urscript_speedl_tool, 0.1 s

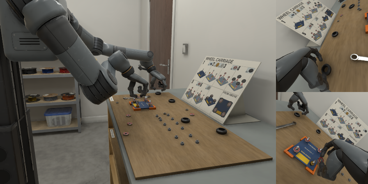R 7 270 1002, 0 100 0, 96 0 29, 7, tips 17 29 108, 25 60 110, 6 45 63, -14 43 57. L 137 308 1327, 1 100 0, -88 1 48, 27, tips 17 -16 108, 27 -76 109, 6 -44 75, -13 -40 67. Base. Camera 1243, 0 23 97, 100 0 0

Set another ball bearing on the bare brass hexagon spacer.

speedl(in_tool([0.040, -0.019, 0.040, 0.04, 0.17, 0.00]), a=5) # right
rq_move(255) # right
set_thumb([0.000, 0.000, 0.000]) # right
set_index([0.000, 0.000, 0.000]) # right
set_middle([0.000, 0.000, 0.000]) # right
set_ring([0.000, 0.000, 0.000]) # right
speedl(in_tool([0.000, 0.001, 0.050, 0.00, 0.00, 0.00]), a=5) # left
rq_move(182) # left
set_thumb([0.000, 0.000, 0.000]) # left
set_index([0.000, 0.000, 0.000]) # left
set_middle([0.000, 0.000, 0.000]) # left
set_ring([0.000, 0.000, 0.000]) # left
set_base([0.000, 0.000, 0.00])
